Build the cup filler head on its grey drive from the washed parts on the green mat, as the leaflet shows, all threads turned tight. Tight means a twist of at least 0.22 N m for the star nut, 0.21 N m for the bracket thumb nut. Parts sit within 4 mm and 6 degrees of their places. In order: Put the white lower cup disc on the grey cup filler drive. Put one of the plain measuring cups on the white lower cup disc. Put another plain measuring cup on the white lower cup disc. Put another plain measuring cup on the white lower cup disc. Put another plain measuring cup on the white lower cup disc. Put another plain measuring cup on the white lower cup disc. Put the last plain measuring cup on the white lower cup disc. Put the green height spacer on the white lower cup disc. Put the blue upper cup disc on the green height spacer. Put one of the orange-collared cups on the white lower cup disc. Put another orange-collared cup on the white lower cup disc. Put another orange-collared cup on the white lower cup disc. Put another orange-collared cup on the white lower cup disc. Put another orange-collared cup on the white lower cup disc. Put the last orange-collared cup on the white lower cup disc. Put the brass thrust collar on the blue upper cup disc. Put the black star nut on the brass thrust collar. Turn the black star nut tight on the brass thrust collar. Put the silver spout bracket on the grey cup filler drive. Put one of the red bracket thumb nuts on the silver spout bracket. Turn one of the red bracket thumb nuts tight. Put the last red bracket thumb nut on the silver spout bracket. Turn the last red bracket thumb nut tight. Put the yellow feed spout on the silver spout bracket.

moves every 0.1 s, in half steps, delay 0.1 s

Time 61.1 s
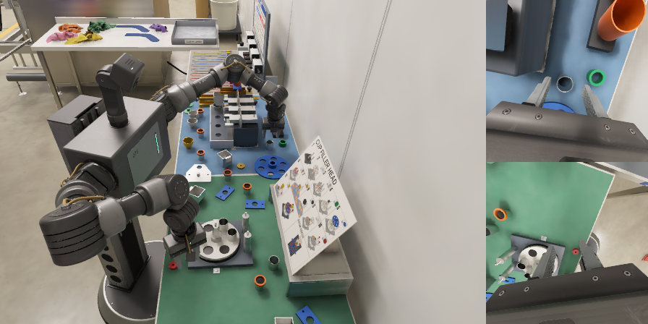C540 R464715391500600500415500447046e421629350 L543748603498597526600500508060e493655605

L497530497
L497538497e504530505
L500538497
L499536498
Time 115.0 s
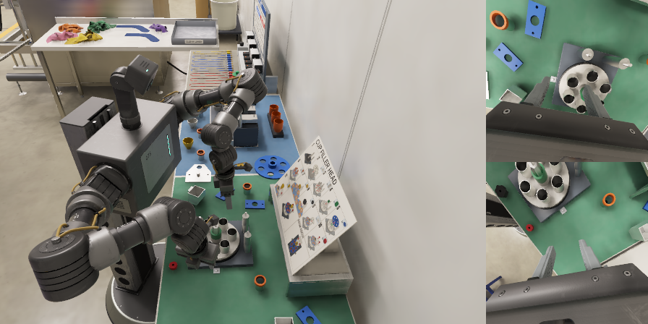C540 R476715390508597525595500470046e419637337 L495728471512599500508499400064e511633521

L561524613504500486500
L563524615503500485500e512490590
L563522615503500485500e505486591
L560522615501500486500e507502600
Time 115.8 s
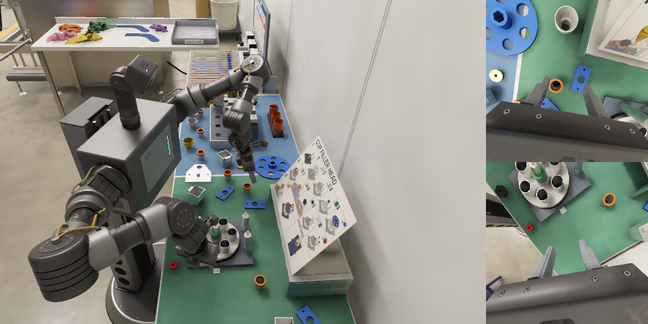C540 R476715390508597525595500470046e419637337 L521737517531595502507500400064e516639563

L561522616503500485500e479542632
L561520613503500485500e468546631
L563522615500500484500e453560638
L561524613500500484500e444570634
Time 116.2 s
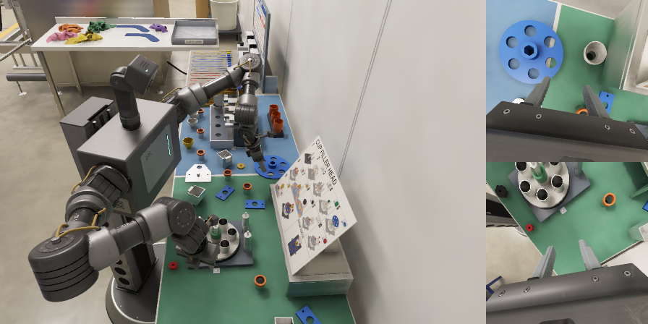C540 R476715390508597525595500470046e419637337 L531741537539592503507500400064e512646583

L561528613501500486500
L556532605501500486500
L543536577501498489500
L527534546501498492500e469554543
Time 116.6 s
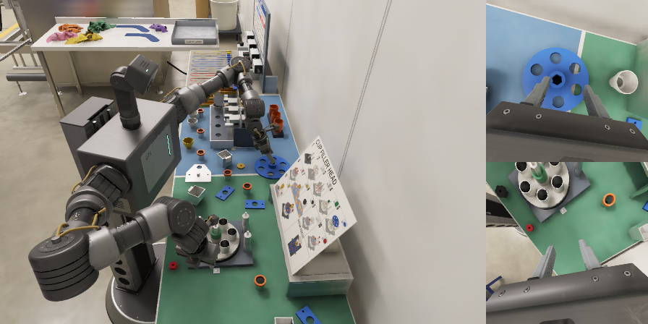C540 R476715390508597525595500470046e419637337 L543748560548588503507500400064e499660609

L513522518
hold
hold
hold
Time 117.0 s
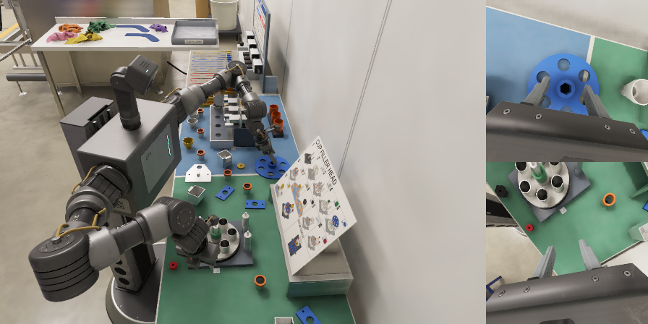C540 R476715390508597525595500470046e419637337 L545752564550587504508500400064e495667615

hold
L500516497
L499532496
L497540497
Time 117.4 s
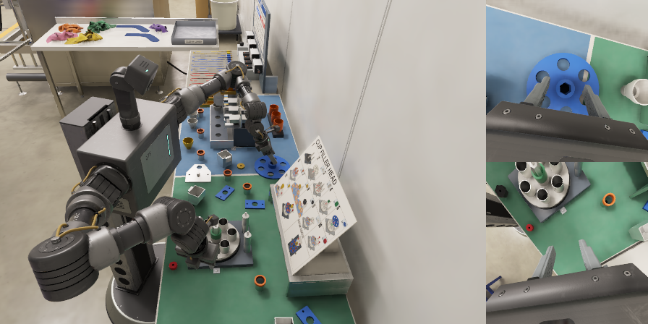C540 R476715390508597525595500470046e419637337 L545755563550587504508500400064e496668614

L499540498
L500536500
L500530500
L500516500
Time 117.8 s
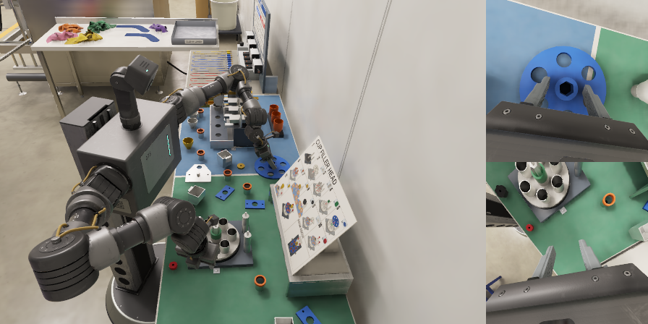C540 R476715390508597525595500470046e419637337 L545761563550587504508500400064e497672614

hold
L499500498
L499500498500502500460
L500500500500502500460
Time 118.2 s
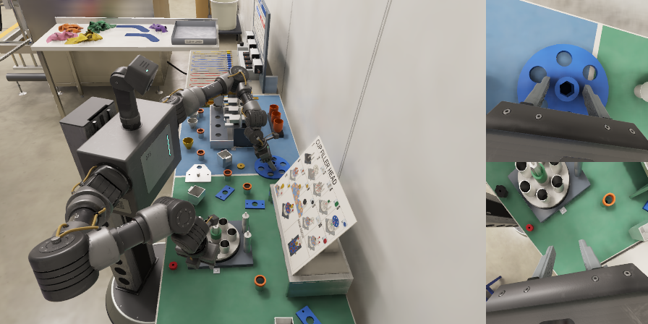C540 R476715390508597525595500470046e419637337 L545763563550587504507500400060e497673614

L500500500500500500460
L500500500500500500460
L500500500500500500490
L500500500500500500490
L500500500500500500490
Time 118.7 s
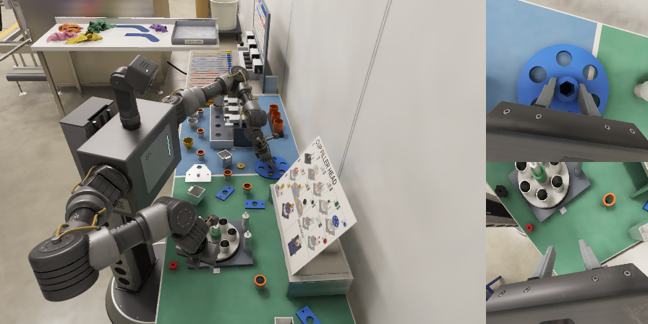C540 R476715390508597525595500470046e419637337 L545763563550587504507500400041e497673614

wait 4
L500472500
L500440500
L500402500e488448505
L497378497e485438505
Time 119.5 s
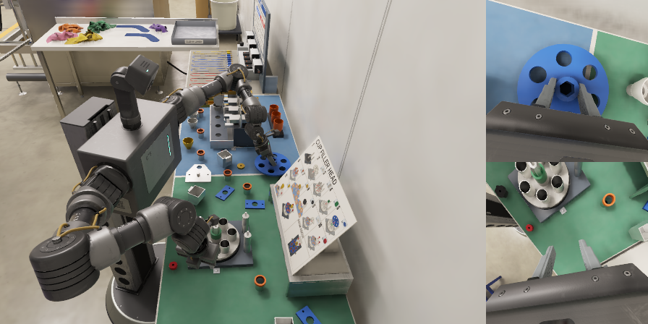C540 R476715390508597525595500470046e419637337 L545753563550587503507500400041e495668615

L495366488502502499500e487430498
L492368475500506500500e491428489
L483390443500516500500e504416468
L472412410500526500500e518414447
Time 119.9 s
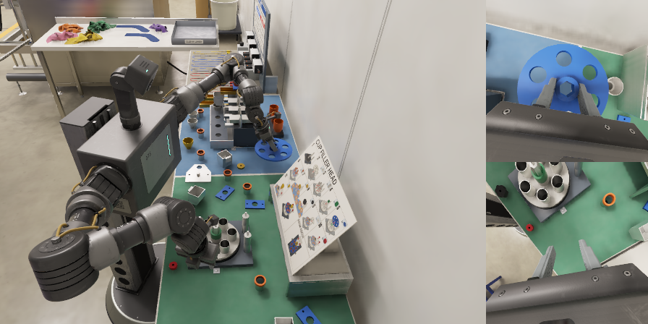C540 R476715390508597525595500470046e419637337 L543728557550587500502499400041e493653613

L464444385503532500500e536426429
L459468374500536500500e542446421
L452484369500538500500e546452412
L447488371500540500500e543456407
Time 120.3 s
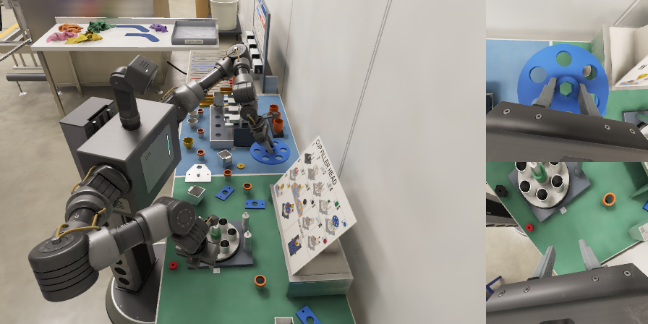C540 R476715390508597525595500470046e419637337 L536720536549586491482500402041e499643602

L441488371500540500500e540458399
L436490375498540501500e531464399
L432492376498538501500e525458391
L429492376498540501500e506438378
